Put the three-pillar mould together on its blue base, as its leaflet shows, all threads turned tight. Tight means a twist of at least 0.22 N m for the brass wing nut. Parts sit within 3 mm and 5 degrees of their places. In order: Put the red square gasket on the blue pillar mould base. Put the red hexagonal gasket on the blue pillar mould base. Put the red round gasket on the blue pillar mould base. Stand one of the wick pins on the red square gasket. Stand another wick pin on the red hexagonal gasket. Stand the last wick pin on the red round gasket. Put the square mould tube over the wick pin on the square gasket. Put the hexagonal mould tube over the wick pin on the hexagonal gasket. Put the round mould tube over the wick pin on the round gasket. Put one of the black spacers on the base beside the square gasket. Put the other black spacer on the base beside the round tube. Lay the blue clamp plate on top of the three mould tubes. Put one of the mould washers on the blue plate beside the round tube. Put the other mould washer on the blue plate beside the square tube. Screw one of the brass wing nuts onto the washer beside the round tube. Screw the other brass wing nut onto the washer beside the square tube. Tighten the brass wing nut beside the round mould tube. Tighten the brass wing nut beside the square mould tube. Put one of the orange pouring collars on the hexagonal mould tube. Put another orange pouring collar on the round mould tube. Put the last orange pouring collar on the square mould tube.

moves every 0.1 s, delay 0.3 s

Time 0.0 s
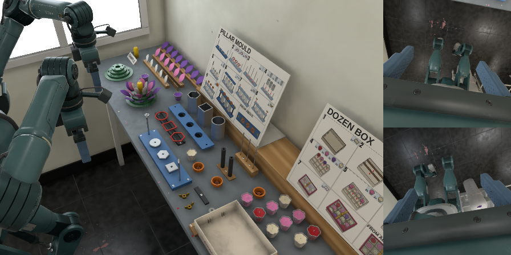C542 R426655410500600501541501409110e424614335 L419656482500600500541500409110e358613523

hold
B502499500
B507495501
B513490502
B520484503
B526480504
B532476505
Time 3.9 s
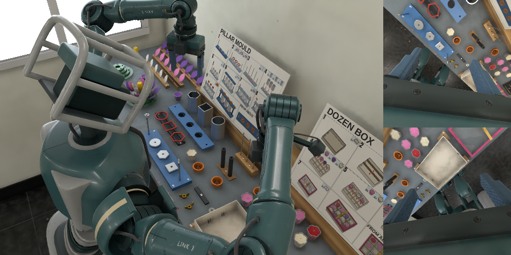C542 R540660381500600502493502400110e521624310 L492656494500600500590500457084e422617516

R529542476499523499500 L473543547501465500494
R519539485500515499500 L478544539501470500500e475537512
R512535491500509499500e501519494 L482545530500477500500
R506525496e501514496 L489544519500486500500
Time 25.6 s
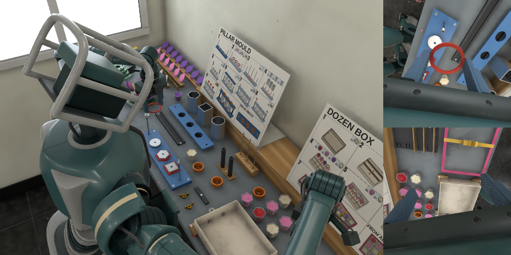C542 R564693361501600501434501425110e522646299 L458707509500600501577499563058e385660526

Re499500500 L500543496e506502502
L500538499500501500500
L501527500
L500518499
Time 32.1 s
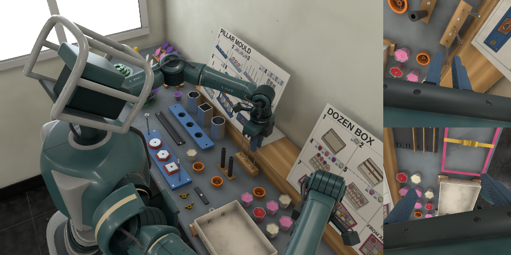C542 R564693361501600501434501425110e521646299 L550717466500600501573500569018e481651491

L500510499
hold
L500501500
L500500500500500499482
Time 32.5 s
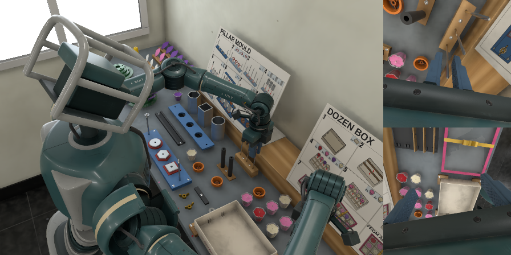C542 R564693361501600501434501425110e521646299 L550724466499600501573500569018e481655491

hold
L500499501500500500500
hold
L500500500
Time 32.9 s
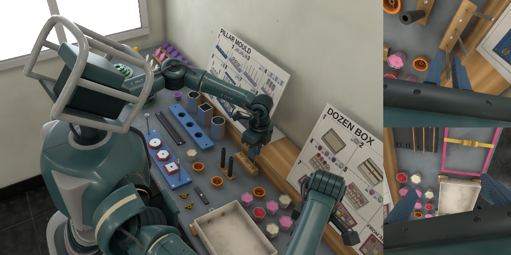C542 R564693361501600501434501425110e521646299 L550725466500600501573499569013e481656492

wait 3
L500493500
L500485500
L499470500
L497458500
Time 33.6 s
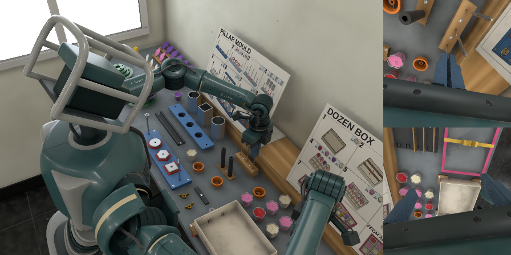C542 R564693361501600501434501425110e521646299 L550725466500600501573499569003e481656492

L489449500
L478446501
L462451501e472466523
L449460502
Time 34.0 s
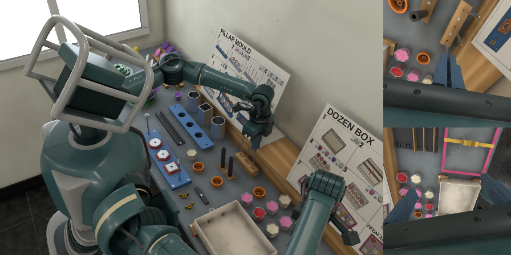C542 R564693361501600501434501425110e521646299 L550713466500600501573499569003e480650492

L439476502
L434491502
L431509503
L431523503
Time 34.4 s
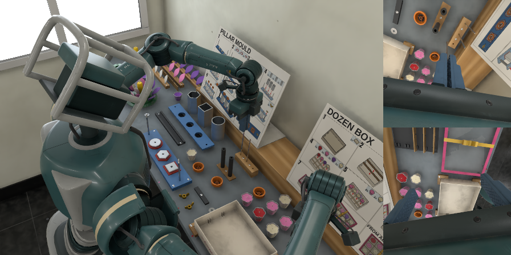C542 R564693361501600501434501425110e521646299 L535692466501600501572498569003e469636502

L431535502e457510528
L433542502e460514524
L441543501e466518520
L451539501e473519515
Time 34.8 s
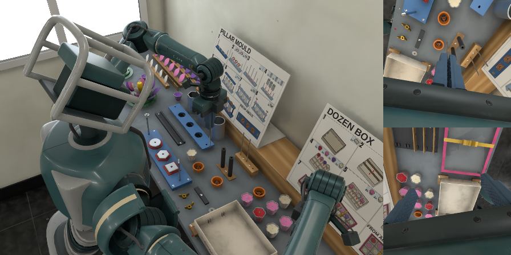C542 R564693361501600501434501425110e521646299 L507694468501600501573498569003e450635516

L466528501
L480517500
L491508499500500501500
L497503500
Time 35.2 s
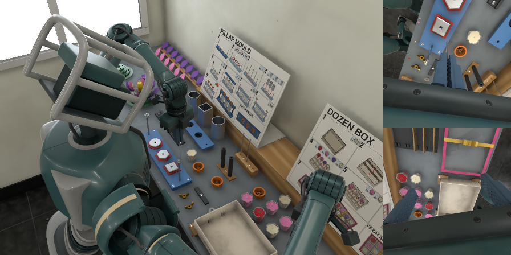C542 R564693361501600501434501425110e521646299 L484709468501600500573499569003e435642525

hold
hold
L499502501499500499500
L498504501498500498500
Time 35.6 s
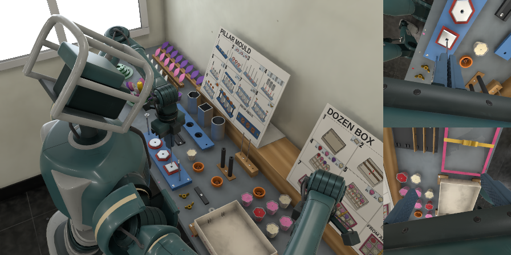C542 R564693361501600501434501425110e521646299 L476716468500600500573500569003e432644527

L498505501
L499505501499500499500
L500505500
L500506500
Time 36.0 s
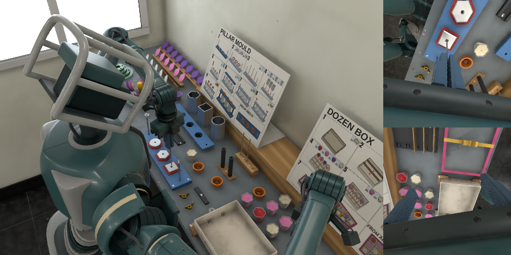C542 R564693361501600501434501425110e522646299 L476717469502600499572500569003e430645527

L500507500
L500507500
L500507500
L500508500
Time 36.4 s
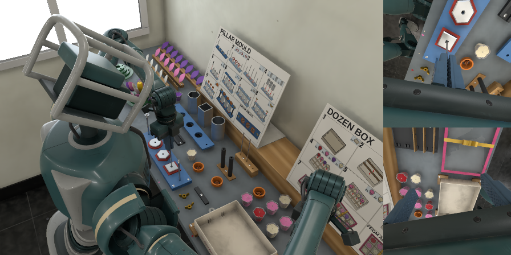C542 R564693361501600501434501425110e521646299 L476719469502600498573500569003e430647528

L500508500
L500508500
L500506500
L500504500
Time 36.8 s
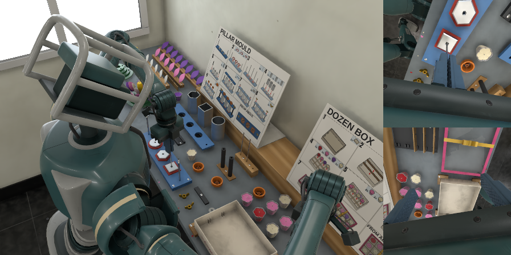C542 R564693361501600501434501425110e521646299 L475723469502600498573500569003e430648528

L500502500
hold
hold
L500502500500500500512
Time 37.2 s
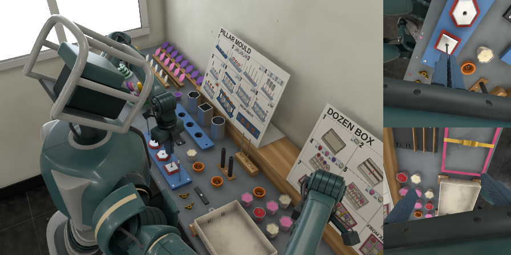C542 R564693361501600501434501425110e521646299 L476725469502600498573500569003e431650528

hold
hold
hold
hold
hold
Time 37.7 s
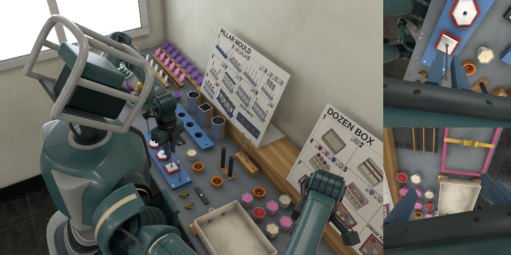C542 R564693361501600501434501425110e521646299 L476725469502600498573500569015e431650528

L500493500500500500503
L500485500
L500474500e494485498
L500465500e492482497
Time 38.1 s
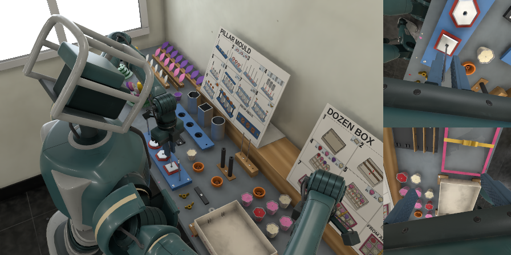C542 R564693361501600501434501425110e521646299 L476725469502600498573500569015e431650528

L501465500e492483497
L503472500e496487497
L511483501500501500500
L522493502500502500500
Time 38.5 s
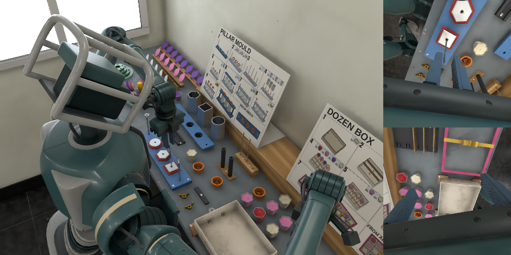C542 R564693361501600501434501425110e521646299 L476715469502600498572500569018e429645528

L536499503501504501500
L548500504501505501500
L557500505501506500500e539498486
L562500505500507500500e542499482
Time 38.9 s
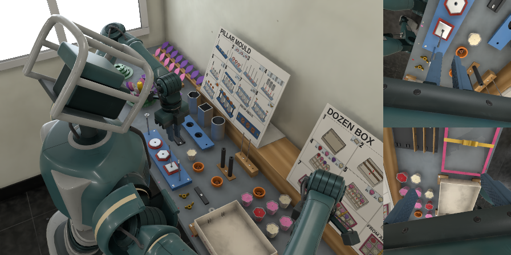C542 R564693361501600501434501425110e521646299 L482707470502600498574500567018e430641526

L566500505500507500500
L566501505501507500500
L566501506501507499500
L563501506501507499500
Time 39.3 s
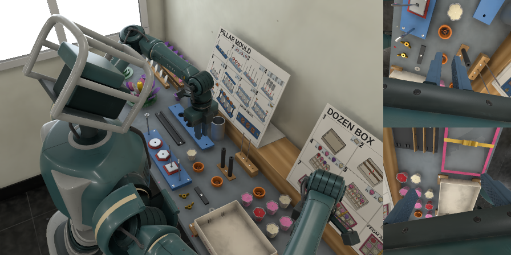C542 R564693361501600501434501425110e521646299 L507707471500600499580500560018e447640520

L555502505501506499500
L545503503501505499500
L531506503500503499500
L519508503500502499500
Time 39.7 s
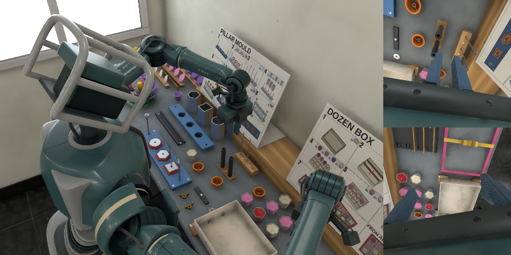C542 R564693361501600501434501425110e521646299 L534707474499600500586501552018e465644509

L509507502
hold
hold
hold
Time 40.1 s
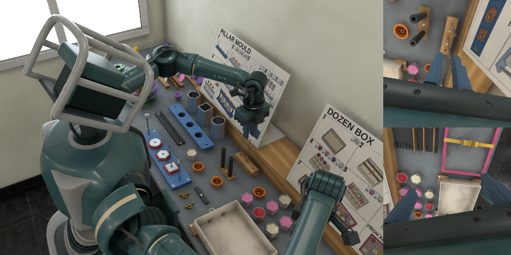C542 R564693361501600501434501425110e521646299 L546710475499600500588500548018e475648499

L500503500501500500500
L499506499
L499510498
L500513500
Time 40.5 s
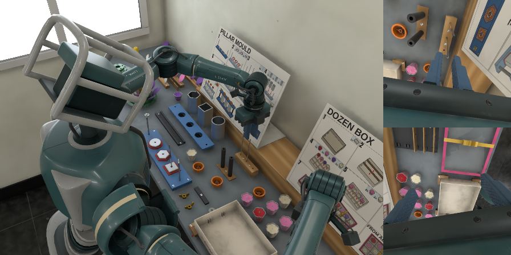C542 R564693361501600501434501425110e521646299 L546710475500600501588500548018e475649499

L500517500
L500519500
L500519500
L501518500
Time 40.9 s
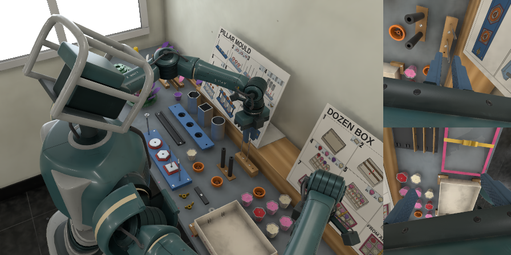C542 R564693361501600501434501425110e522646299 L546715474500600501588500548018e475650499

L500514500
L500509500
hold
L500501500
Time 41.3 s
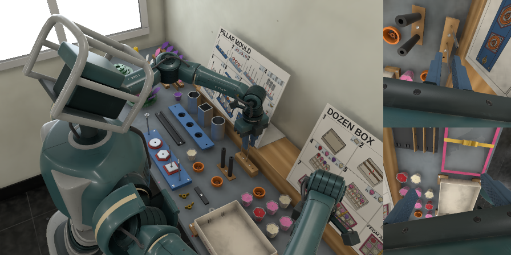C542 R564693361501600501434501425110e522646299 L546723474500600501588500548018e476654499

L500500500500500500482
hold
hold
hold
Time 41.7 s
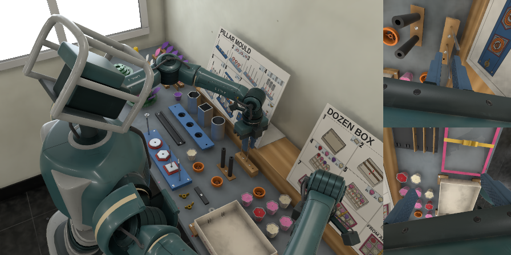C542 R564693361501600501434501425110e522646299 L546725474500600501588499548017e476656499

hold
hold
L500493500
L500484500e497488500
L499468500
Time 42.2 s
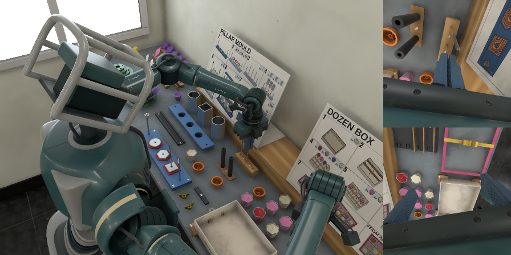C542 R564693361501600501434501425110e522646299 L546724474500600501588499548003e476656499

L496455500
L486446502
L473445504
L458452506
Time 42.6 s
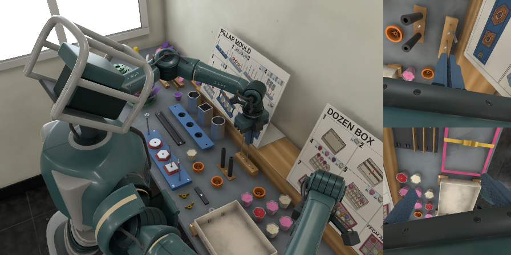C542 R564693361501600501434501425110e521646299 L546718474500600501588499548003e476651499

L445462507
L435478508
L430493509e445492533
L428509510e443501531
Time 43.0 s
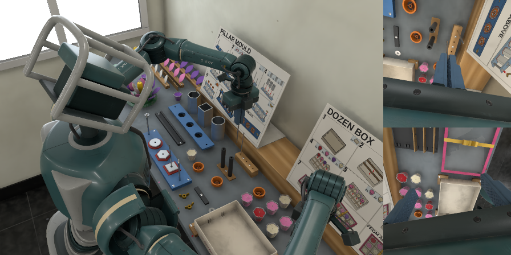C542 R564693361501600501434501425110e521646299 L532693476501600502588499548003e466639506

L428521510e443511528
L429534509e442520525
L431543509e442526520
L438545508
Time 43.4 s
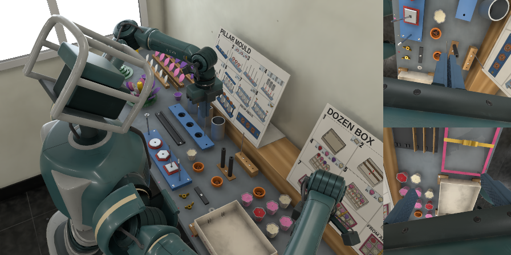C542 R564693361501600501434501425110e521646299 L503692480501600501588498548003e443636520

L448541506
L464530503499500501500
L479519502
L490509501
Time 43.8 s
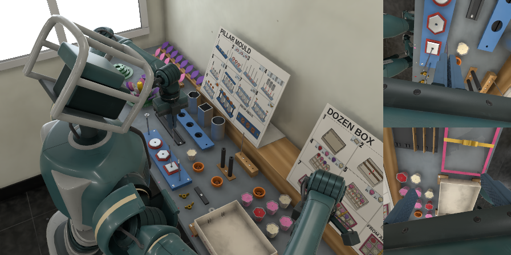C542 R564693361501600501434501425110e521646299 L475709484501600501588499548003e419646529

hold
hold
hold
L500502501
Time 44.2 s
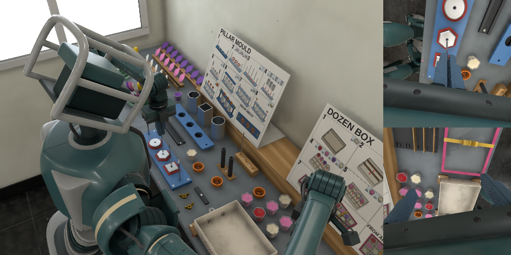C542 R564693361501600501434501425110e521646299 L467716485500600500588500548003e408652530

L500505502499500499500
L500506501
L500506500
L500507500
L500507500
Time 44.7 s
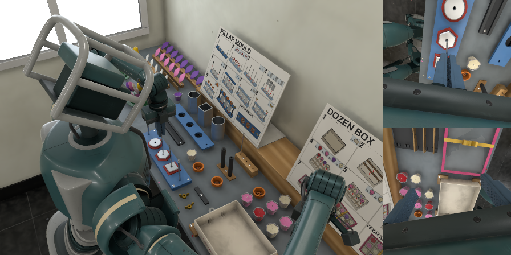C542 R564693361501600501434501425110e521646299 L467717485501600499588500548003e407653530

L500508500
L500509500
L500509500
L500509500
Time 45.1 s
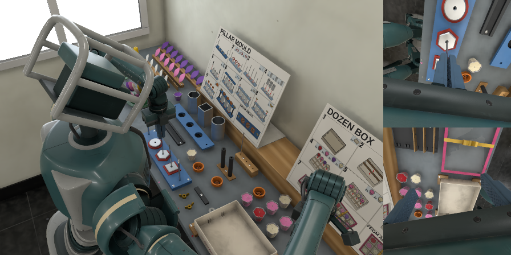C542 R564693361501600501434501425110e521646299 L467720485501600499588500548003e407654531

L500508500
L500506500
hold
hold
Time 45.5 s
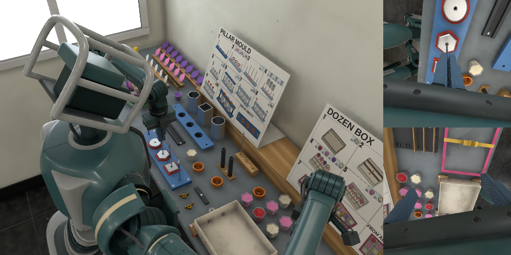C542 R564693361501600501434501425110e521646299 L467724485501600499588500548003e408656531

L500503500500500500512
hold
hold
hold
hold
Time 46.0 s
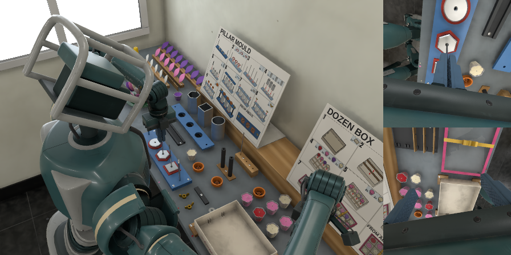C542 R564693361501600501434501425110e521646299 L467724485500600500588500548006e408656531

hold
L500493500500500500503
L500485500
L500472500e496488498
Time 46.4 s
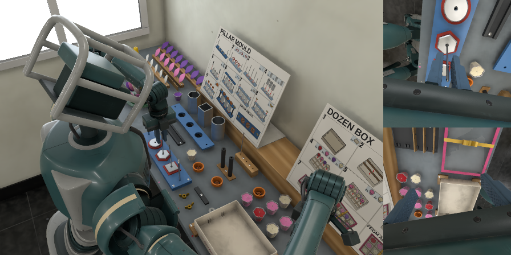C542 R564693361501600501434501425110e521646299 L467725485501600500588500548015e408656531

L500464500e495485498
L501465500
L504473500
L513485500
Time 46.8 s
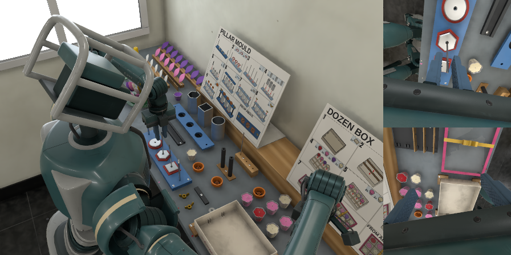C542 R564693361501600501434501425110e521646299 L467719485501600500588500548018e407654530

L525494499
L540499499
L551500499e549487495
L560500499e555487490
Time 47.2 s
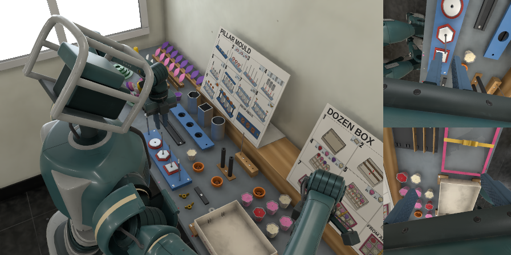C542 R564693361501600501434501425110e521646299 L469707485501600500588500548018e408649530

L566500499501500500500
L568500498
L568501498
L567501499
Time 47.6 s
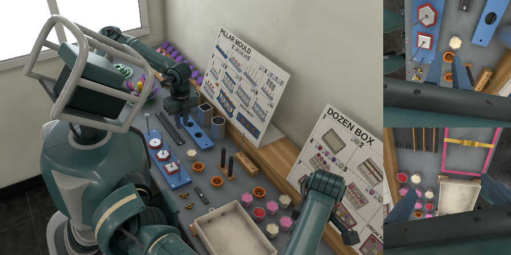C542 R564693361501600501434501425110e521646299 L490706485500600500588500548018e428644527

L565500499
L557501499
L547503499
L533507500
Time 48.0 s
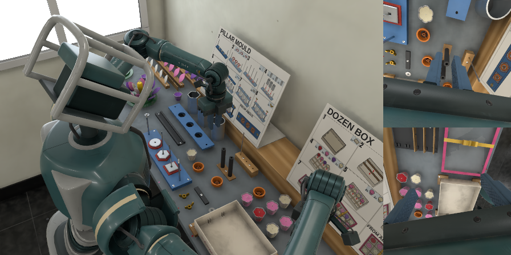C542 R564693361501600501434501425110e521646299 L519707484499600500588501548018e453644518

L520509501
L509507501
hold
hold
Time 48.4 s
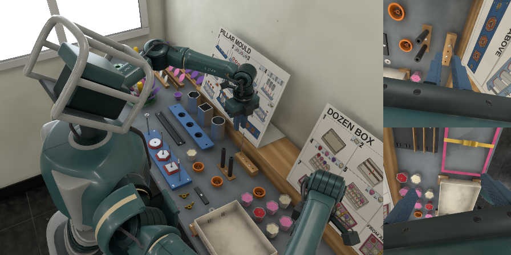C542 R564693361501600501434501425110e521646299 L539708483499600500588501548018e468647507

hold
L500503501e501497499
L500507501
L500511500
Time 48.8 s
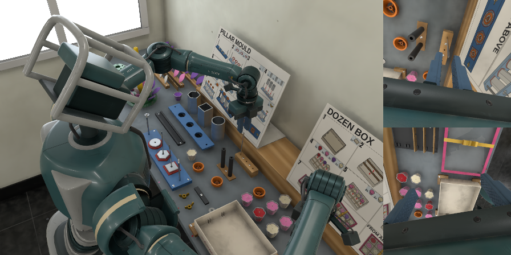C542 R564693361501600501434501425110e521646299 L541710483500600501588500548018e470649506

L500514500
L500516501
L499519500
L500520500
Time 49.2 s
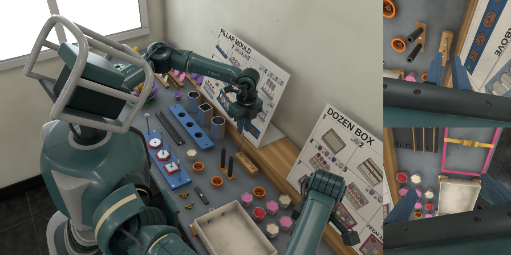C542 R564693361501600501434501425110e521646299 L541712483500600501588500548018e470649505

L500518500
L500514500
L500509500
hold
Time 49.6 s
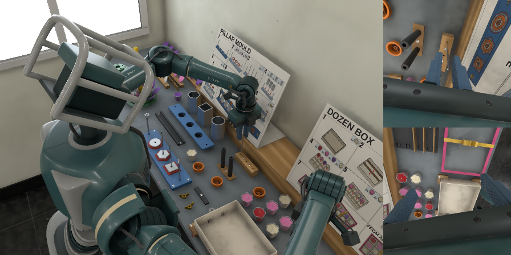C542 R564693361501600501434501425110e521646299 L541720483500600501588500548018e470653506

L500502500
L500500500501500500482
hold
hold
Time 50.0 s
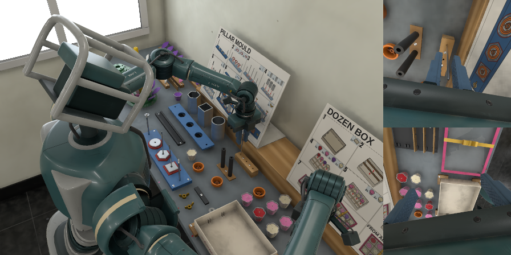C542 R564693361501600501434501425110e521646299 L541725483500600501588500548018e471655506

hold
hold
hold
L500493500
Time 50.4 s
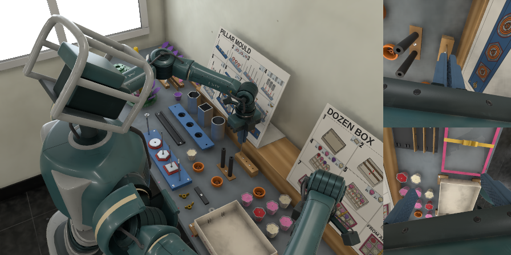C542 R564693361501600501434501425110e521646299 L541725483500600502588499548003e471655506

L500484500
L498470500
L494461501
L483464502
L470474502
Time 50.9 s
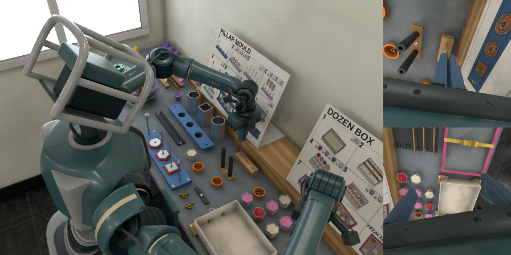C542 R564693361501600501434501425110e521646299 L541722483500600502588499548003e471653506

L454487504
L441495506
L433500506499500501500e445494531
L430501506e444497526
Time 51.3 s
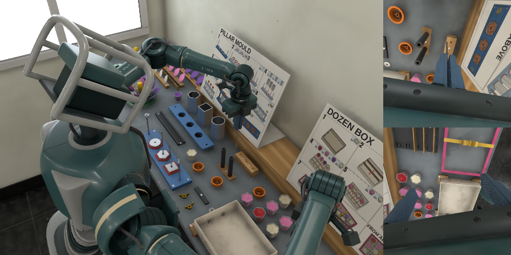C542 R564693361501600501434501425110e521646299 L534707484500600502588499548003e464645510

L429501506e440502523
L430501506e439506518
L438502505e444508512
L448504504
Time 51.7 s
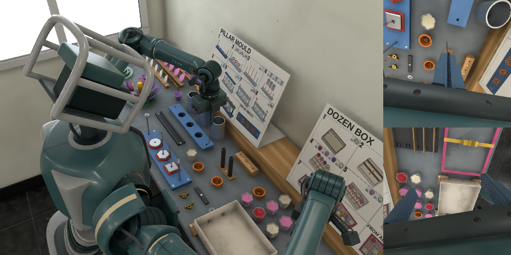C542 R564693361501600501434501425110e521646299 L507706487501600501588499548003e442643523

L465507503
L479510502
L490508501
hold
